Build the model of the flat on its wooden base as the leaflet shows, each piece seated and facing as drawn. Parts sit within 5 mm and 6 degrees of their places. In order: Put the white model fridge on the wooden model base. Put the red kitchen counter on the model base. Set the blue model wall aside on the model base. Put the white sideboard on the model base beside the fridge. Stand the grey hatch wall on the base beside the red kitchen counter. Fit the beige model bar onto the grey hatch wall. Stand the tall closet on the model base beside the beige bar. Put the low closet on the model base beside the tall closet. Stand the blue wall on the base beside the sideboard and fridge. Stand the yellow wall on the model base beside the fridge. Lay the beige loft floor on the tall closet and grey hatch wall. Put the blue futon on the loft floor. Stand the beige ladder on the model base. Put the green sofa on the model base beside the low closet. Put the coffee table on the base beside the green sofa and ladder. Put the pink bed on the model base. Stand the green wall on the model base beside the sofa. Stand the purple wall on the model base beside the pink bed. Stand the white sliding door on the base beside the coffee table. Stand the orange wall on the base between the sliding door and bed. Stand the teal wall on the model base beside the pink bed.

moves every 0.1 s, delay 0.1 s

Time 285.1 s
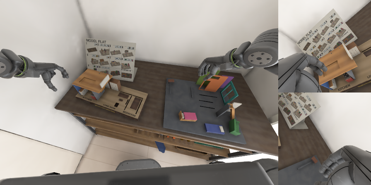C552 R570577335500600500477500597017t513525605i518554605m504554605r489554602l477556592e627543257 L417577326500600499489499401062t513498604i520424605m505424605r492466555l482467550e370546242

B500500481
B500500474
B500500466
B500500458
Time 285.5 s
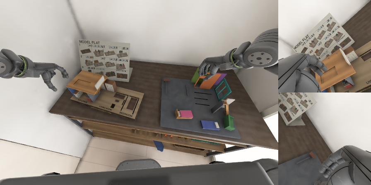C552 R570577335500600500477500597017t513525605i518554605m504554605r489554602l477556592e626543259 L417577326500600499489499401062t513498604i520424605m505424605r492466555l482467550e370546240

B500500451
B500500445
B500500439
B500500434
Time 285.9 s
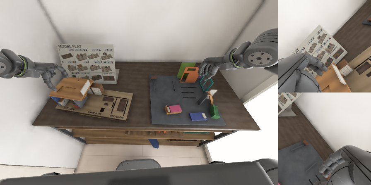C552 R570577335500600500477500597017t513525605i518554605m504554605r489554602l477556592e626543260 L417577326500600499489499401062t513498604i520424605m505424605r492466555l482467550e370546239

B500500429
B500500425
B500500421
B500500418
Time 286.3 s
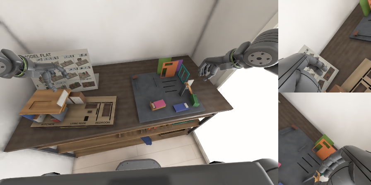C552 R570577335500600500477500597017t513525605i518554605m504554605r489554602l477556592e626543261 L417577326500600499489499401062t513498604i520424605m505424605r492466555l482467550e370546238

B500500416
B500499415
B500499415
B500500415
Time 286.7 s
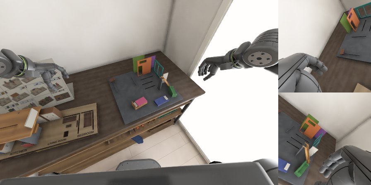C552 R570577335500600500477500597017t513525605i518554605m504554605r489554602l477556592e626543261 L417577326500600499489499401062t513498604i520424605m505424605r492466555l482467550e370546238

B500500416
B500500417
B500500420
B500500423
